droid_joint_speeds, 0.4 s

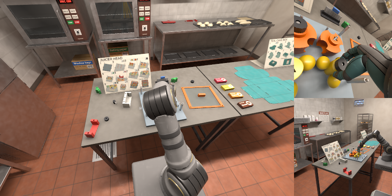R joints -28 37 -46 108 19 16 20, 527 -129 88, -3 2 -100, 74 -67 -4, 36, tips 12 16 105, 18 64 106, 4 64 105. Torso joints 591. Base. Head -12 47. Camera 18 143 713, 67 -14 -73, -20 -98 0

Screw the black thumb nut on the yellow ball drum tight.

[1.94, -0.13, 1.87, -0.06, 0.75, 0.08, -2.45, 0.57, 0.000, 0.000, 0.000, 0.000, -0.001, -0.002, 0.000, -0.003, 0.000, -0.002, 0.000, 0.000, 0.000, 0.00, 0.00]
